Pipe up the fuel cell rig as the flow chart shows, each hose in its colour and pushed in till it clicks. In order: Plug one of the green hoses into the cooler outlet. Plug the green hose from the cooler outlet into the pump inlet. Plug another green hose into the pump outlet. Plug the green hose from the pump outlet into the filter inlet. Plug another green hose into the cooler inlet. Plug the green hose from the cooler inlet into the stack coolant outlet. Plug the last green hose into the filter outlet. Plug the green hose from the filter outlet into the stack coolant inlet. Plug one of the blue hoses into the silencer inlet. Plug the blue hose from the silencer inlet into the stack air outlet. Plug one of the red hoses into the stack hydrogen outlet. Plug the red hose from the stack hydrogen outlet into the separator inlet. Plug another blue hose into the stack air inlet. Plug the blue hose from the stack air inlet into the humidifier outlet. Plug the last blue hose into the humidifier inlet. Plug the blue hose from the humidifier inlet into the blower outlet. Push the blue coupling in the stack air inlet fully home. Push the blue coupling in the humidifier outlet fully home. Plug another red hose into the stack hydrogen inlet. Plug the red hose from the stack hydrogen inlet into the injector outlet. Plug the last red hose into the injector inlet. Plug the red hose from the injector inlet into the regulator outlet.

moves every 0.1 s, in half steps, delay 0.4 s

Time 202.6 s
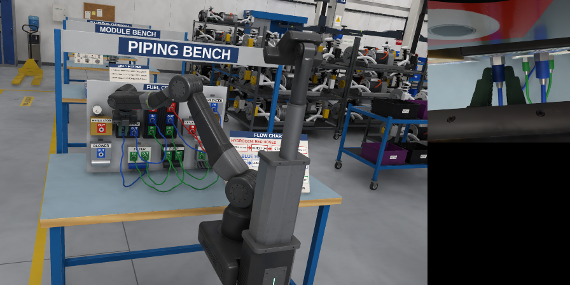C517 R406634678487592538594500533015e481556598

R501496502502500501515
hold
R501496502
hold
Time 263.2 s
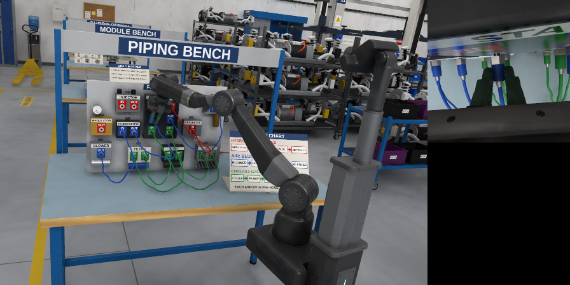C517 R440618689473592529593518533015e523568609

R498498510502500501500
R495498520
R493498525
R494498522
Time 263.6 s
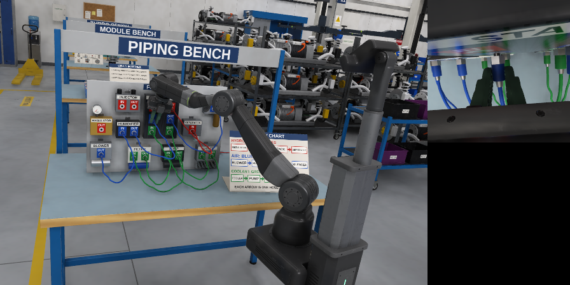C517 R440618689473592528593517533015e523569609

hold
hold
hold
R497498512503500504500
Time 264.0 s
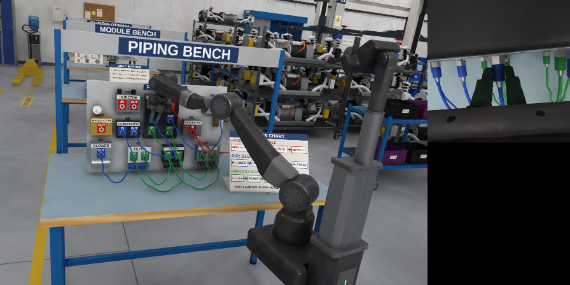C517 R439618690474593527593517533015e521573611

R501498503
R503498499501500503500
R504498497
R504498497500500500500
hold
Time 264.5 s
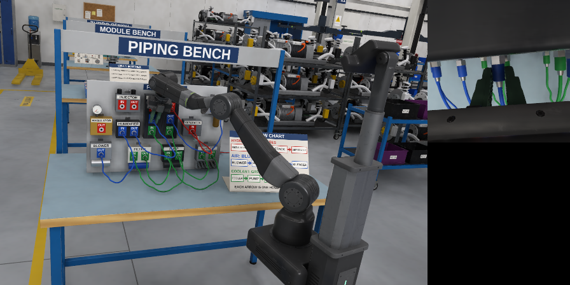C517 R439618690473592527593517533015e521571610

hold
R504498502
R503498504500500500515
hold
R501498503
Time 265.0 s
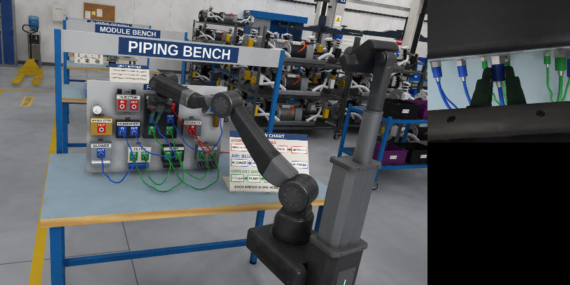C517 R439618690473592527593517533015e522570610

hold
hold
hold
hold
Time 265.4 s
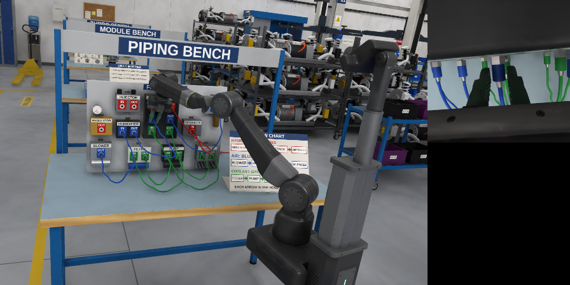C517 R439618690473592527593517533030e522571610

hold
R510474489
R514452475501498498500
R506452445503494495500
R489472420504492491500
R477486403505490489500
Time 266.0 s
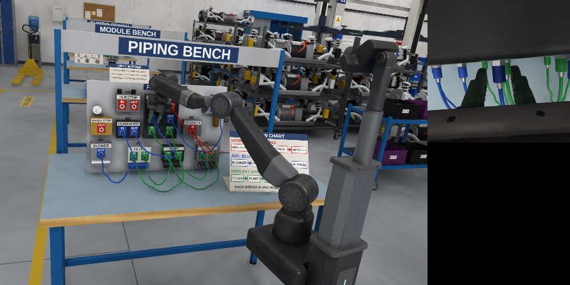C517 R439617690473592527593517533030e522570610

R478496399505490489500
R478502399507488490500
R479504402507488490500
R482518416505490489500
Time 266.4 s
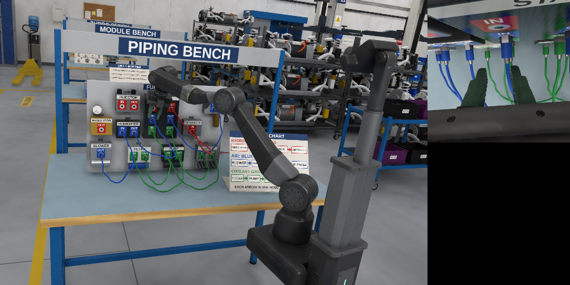C517 R438609677476593528592512537030e523563600

R487528434503492493500
R493522464502496496500
hold
hold
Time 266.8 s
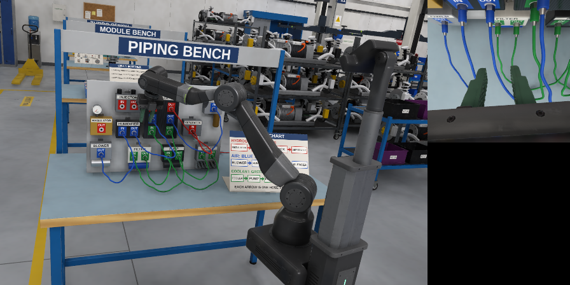C517 R433610657481593531589503545030e523559589

R504498500
B501501499
B505508493
B514519482
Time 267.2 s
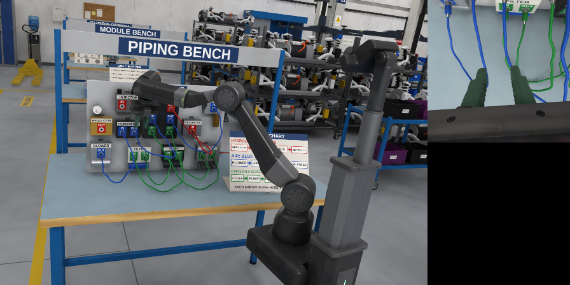C517 R431614650483593532588500547030e522558587

B524531471
B531539464
B532541463
B528537467
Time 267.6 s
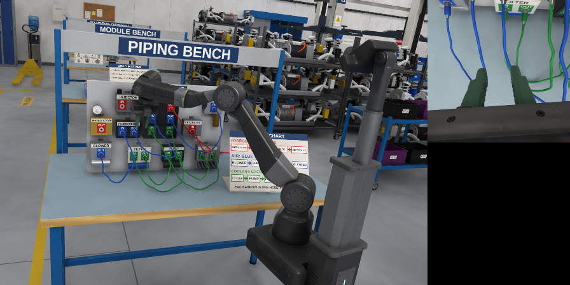C517 R431614653483593532589500546030e519558589

B520527476
B510513487
hold
hold
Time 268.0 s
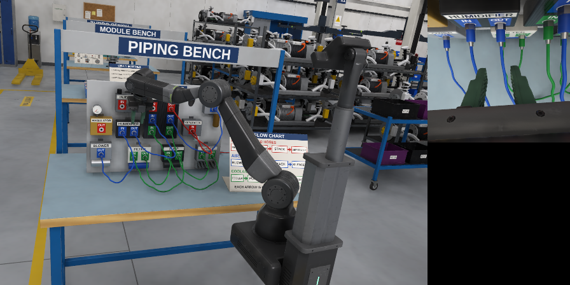C517 R421615674487593533593500537030e503558601

hold
hold
hold
hold
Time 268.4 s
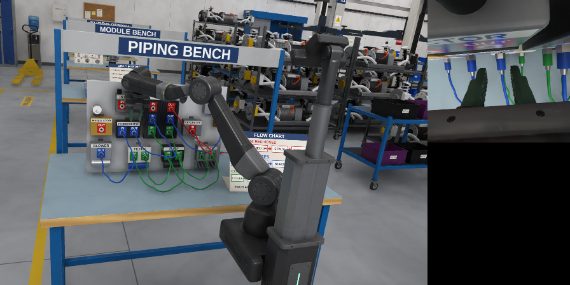C517 R420614680487593534594500534030e501557604

hold
R497528495
R494556492
R501562496
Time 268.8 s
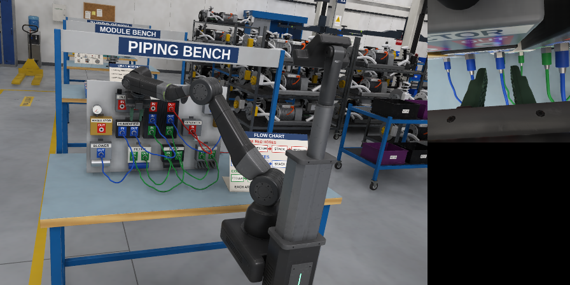C517 R420614680488593534594500534030e500558604

R510544501
R512522501
R506506500
hold
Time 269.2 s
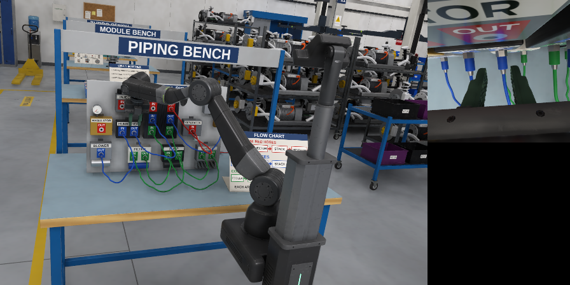C517 R419624680488593534594500534030e499559604

hold
R501514504
R499528510
R499534512
R500526508500500500500
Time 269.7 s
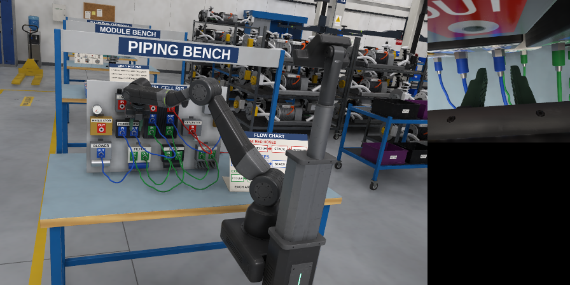C517 R420627680488593534594500534030e500559604

R501514502
hold
hold
R502498499500500500470
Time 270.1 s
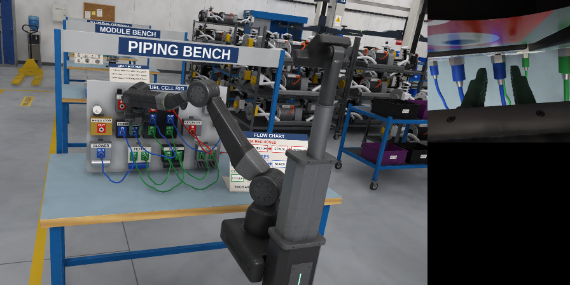C517 R419633682488593534594500534030e498561606

hold
hold
hold
hold
hold
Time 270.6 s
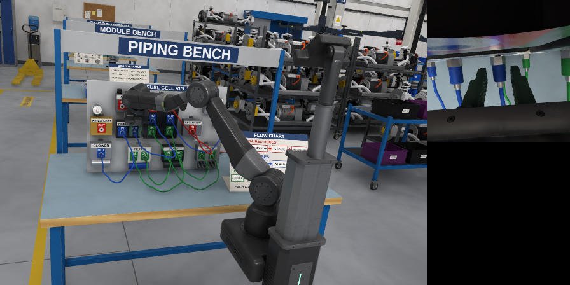C517 R419634682488593534594500534030e497562606

hold
hold
hold
hold
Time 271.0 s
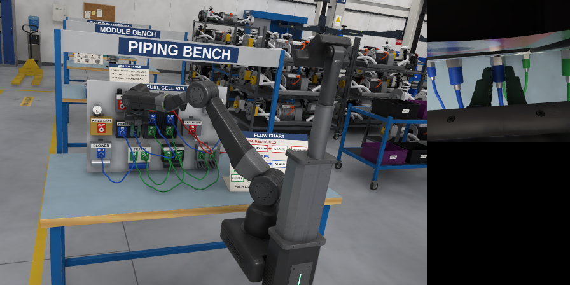C517 R419634682488593534594500534016e497562606

R502496501498500499500
R501494504
R499496512498500499500
R496496520
R496496520
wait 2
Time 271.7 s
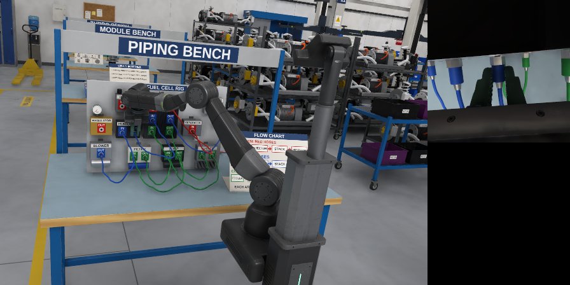C517 R419634683489594531594499534016e496564607

R499496504501500502500
R504496495499500502500
R504496493
hold
hold
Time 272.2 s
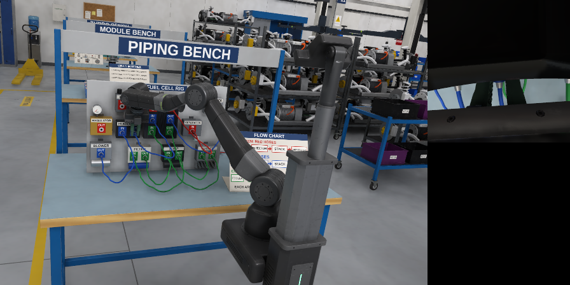C517 R419634683490595530594499534016e496564608

R504496501
R501496502500500500515
R501496502
R501496502
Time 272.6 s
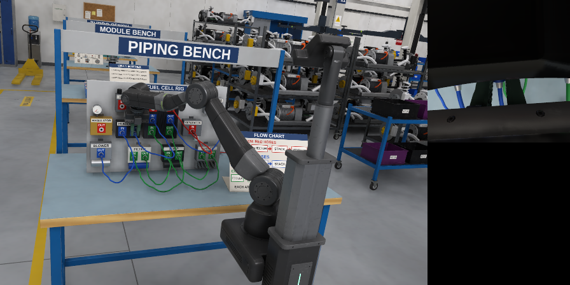C517 R419634683489595530594500534016e497563608

hold
hold
hold
hold
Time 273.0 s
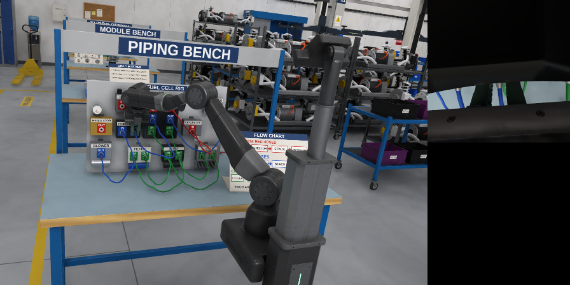C517 R419634683489595530594500534017e496564608

hold
R507476492
R509452482500502500500
R517430472500504500500
R520420466502506501500
R523416465502508501500
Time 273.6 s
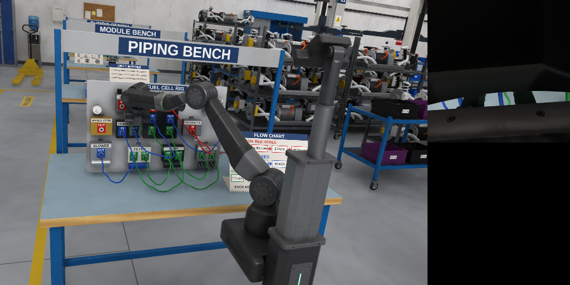C517 R419633683489595530594500534031e497563608

R528416462500510500500
R530418461500512500500
R534420462500514500500
R544424469500518500500
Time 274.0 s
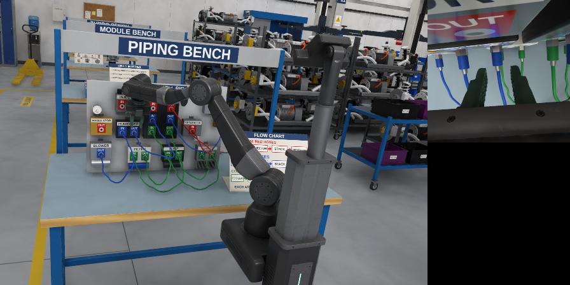C517 R422619677490594531595500531031e502556602

R557428477500522500500
R571438485500526500500
R579446492500530500500
R585452500501532498500
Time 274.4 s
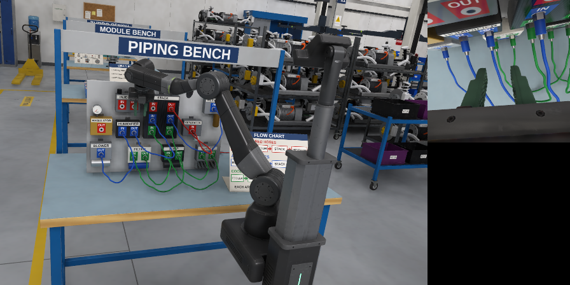C517 R428602669493594532598500522031e509549597

R587454503502534499500
R587454503502534499500
R587454501500534500500
R589458503500534500500
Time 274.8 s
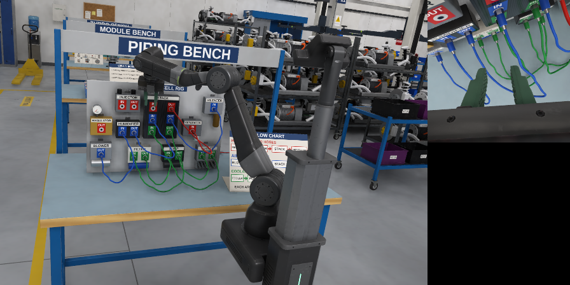C517 R443589667499594533600500502031e519542593

R591466508501534498500
R592476514501532498500
R592486521500532500500
R595496526500532500500
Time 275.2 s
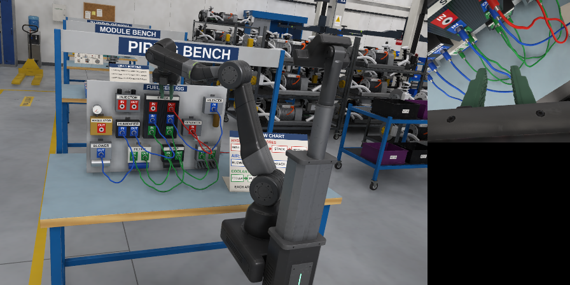C517 R461580668508594533597500477031e529537591

R594500528501532498500
R592502529502532499500
R590504528502532499500
R592504529501532498500
